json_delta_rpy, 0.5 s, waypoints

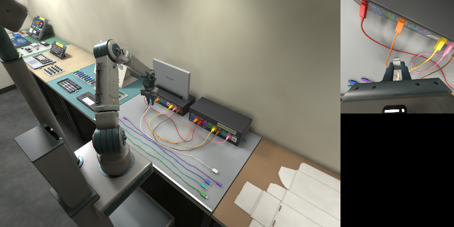R 527 236 87, 0 -1 -100, 43 -90 1, 19. Base. Camera -180 -532 890, 58 49 -66, 64 -77 -1

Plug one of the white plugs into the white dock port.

{"arm": {"position": {"x": 53.3, "y": -62.4, "z": -15.5}, "rotation": {"roll": 0.1, "pitch": 0.2, "yaw": -22.0}, "grip": 0.00}, "base": {"forward": 0.3, "left": 0.0, "turn_left": 0.0}}
